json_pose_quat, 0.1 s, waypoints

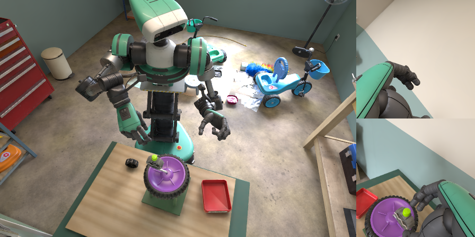R 575 11 428, -6 38 -92, 96 27 5, 42, tips 15 18 124, 24 75 125, 6 75 125, -9 40 66, -21 39 60. L 569 247 447, 93 -37 7, -34 -89 -30, 55, tips 15 -11 124, 24 -82 126, 6 -82 125, -10 -40 66, -21 -39 60. Base. Camera 972 137 1018, -63 -2 -78, -7 100 3
{"right": {"position": [0.575, 0.011, 0.428], "rotation": [0.141, -0.589, -0.784, -0.139], "gripper": 0.042, "thumb": [0.015, 0.018, 0.124], "index": [0.024, 0.075, 0.125], "middle": [0.006, 0.075, 0.125], "ring": [-0.009, 0.040, 0.066], "little": [-0.021, 0.039, 0.060]}, "left": {"position": [0.569, 0.247, 0.447], "rotation": [0.029, 0.644, -0.228, 0.730], "gripper": 0.055, "thumb": [0.015, -0.011, 0.124], "index": [0.024, -0.082, 0.126], "middle": [0.006, -0.082, 0.125], "ring": [-0.010, -0.040, 0.066], "little": [-0.021, -0.039, 0.060]}, "base": [0.000, 0.000, 0.000]}

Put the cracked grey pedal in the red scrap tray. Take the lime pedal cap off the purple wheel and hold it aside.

{"right": {"position": [0.614, 0.034, 0.408], "rotation": [0.035, -0.585, -0.809, -0.038], "thumb": [0.015, 0.017, 0.124], "index": [0.024, 0.075, 0.126]}, "left": {"position": [0.601, 0.219, 0.407], "rotation": [0.124, 0.606, -0.345, 0.706], "gripper": 0.056, "thumb": [0.015, -0.012, 0.124], "ring": [-0.010, -0.041, 0.066], "little": [-0.020, -0.039, 0.060]}, "base": [0.000, 0.001, 0.001]}
